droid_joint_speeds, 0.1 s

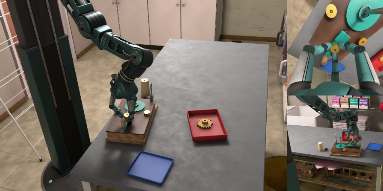R joints 1 39 44 -27 -113 -45, 521 -56 92, 0 0 -100, 77 64 0, 22, tips 0 -20 152, 17 10 152, -16 9 152. Torso joints 821. Base. Camera 1246 -664 747, -61 59 -52, 73 68 -7

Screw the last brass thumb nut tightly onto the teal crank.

[-0.12, -0.37, 0.71, -0.55, 0.39, -1.31, 0.84, 0.000, -0.009, 0.001, 0.000, 0.000, 0.000, 0.000, 0.000, 0.000, 0.000, 0.000, 0.000, 0.00]
